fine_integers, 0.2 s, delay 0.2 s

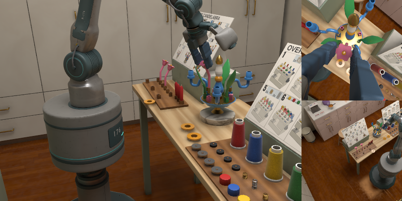R 546 59 1021, 23 36 -90, 83 -56 -2, 37. Base. Camera 735 -1112 1330, -32 88 -36, 94 33 -5
54573,5897,102096,-25383,-13334,-5556,3691,0,0,0

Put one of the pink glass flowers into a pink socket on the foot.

54722,5874,101185,-25381,-13328,-5557,2728,8,10,0
